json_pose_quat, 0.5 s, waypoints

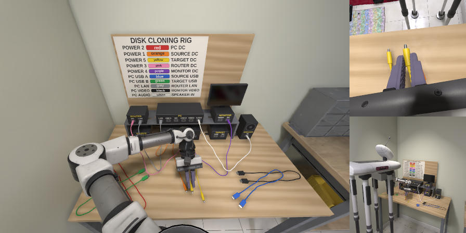R 535 -14 80, -59 -21 -78, -32 95 -1, 10. Base. Camera 255 14 672, 78 13 -61, 16 -99 0
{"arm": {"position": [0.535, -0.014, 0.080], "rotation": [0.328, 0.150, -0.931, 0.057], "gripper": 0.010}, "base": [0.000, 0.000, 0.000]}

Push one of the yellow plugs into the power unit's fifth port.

{"arm": {"position": [0.579, -0.015, 0.114], "rotation": [0.289, 0.467, -0.818, 0.170], "gripper": 0.000}}
